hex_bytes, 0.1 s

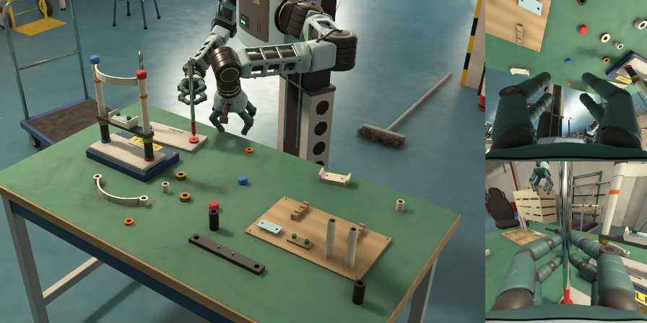R -169 864 1811, 4 0 -100, -100 0 -4, 8, tips 19 -12 130, 19 12 130, -19 12 130, -19 -12 130. L -22 748 1401, 8 92 38, -98 0 21, 44, tips 19 30 131, 19 -30 131, -19 -30 131, -19 30 131. Base. Camera 1787, 0 52 85, 100 0 0

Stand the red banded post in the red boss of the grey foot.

7F6805803800800800FFF8008008008008008008008008008008008008008008008008008009B4800800800800800800800800800800800800800800800
